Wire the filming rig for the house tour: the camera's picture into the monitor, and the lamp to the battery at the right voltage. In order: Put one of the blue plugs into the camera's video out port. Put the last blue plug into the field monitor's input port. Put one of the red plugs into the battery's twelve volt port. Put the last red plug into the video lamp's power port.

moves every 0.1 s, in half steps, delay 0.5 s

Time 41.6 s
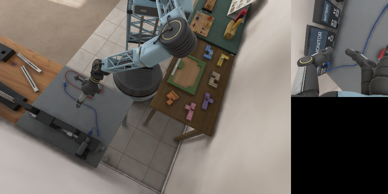C567 R434743335450571450515564575032t500471676i530625657m500527678r470625657e550614359

R463516536534524498500
R465516536534522498500
R468516534534522500500
R468518534536520502500
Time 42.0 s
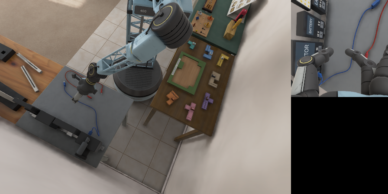C567 R428745342447580472531549582032t500471676i530625657m500527678r470625657e540602360

R470522532536520504500
R470522532536518506500
R470522532536518506500
R470522530536518508500e473574490
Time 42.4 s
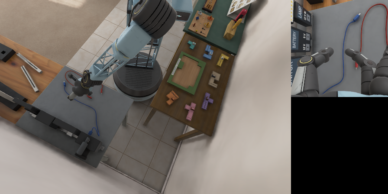C567 R421749351446584502546527584032t500471676i530625657m500527678r470625657e524595363

R470522528533518510500
R474524526533516512500
R476524526533516514500
R476524526535518516500
